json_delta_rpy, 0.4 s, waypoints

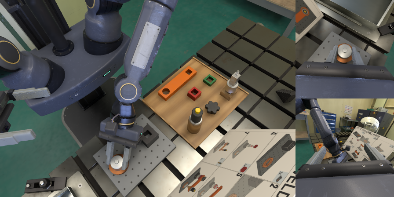R 373 -176 285, 55 83 -7, 81 -52 27, 110. L 487 -120 47, 34 -62 -71, -87 -48 0, 38. Camera 691 -108 625, -44 29 -85, 67 74 -10

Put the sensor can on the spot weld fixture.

{"right": {"position": {"x": -0.1, "y": 0.0, "z": 0.1}, "rotation": {"roll": 0.0, "pitch": -0.1, "yaw": 0.0}}, "left": {"position": {"x": -0.4, "y": -0.2, "z": -0.1}, "rotation": {"roll": -0.1, "pitch": 0.0, "yaw": 0.0}, "grip": 0.54}}
